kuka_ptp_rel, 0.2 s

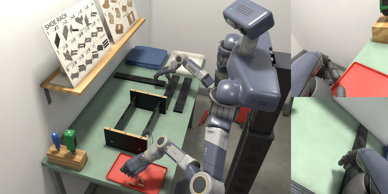R joints 71 23 -40 88 33 -73 -28, 467 -428 69, 0 0 -100, 100 -1 0, 80, tips 15 -1 124, 21 94 125, 4 95 125, -13 95 122, -28 96 107. L joints 84 58 -128 110 -10 -68 124, 447 319 67, 39 -9 -91, -59 -79 -17, 6, tips 18 -31 107, 18 -62 108, 7 -43 74, -10 -40 66, -21 -39 60. Torso joints 639. Base. Camera 153 1005 1093, 23 -75 -62, -96 -30 0

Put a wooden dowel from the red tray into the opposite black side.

R: GRIP(80.5)
L: PTP_REL {A1 0.69, A2 -0.49, A3 -0.82, A4 -1.43, A5 -0.68, A6 1.48, A7 0.65}
L: GRIP(6.0)
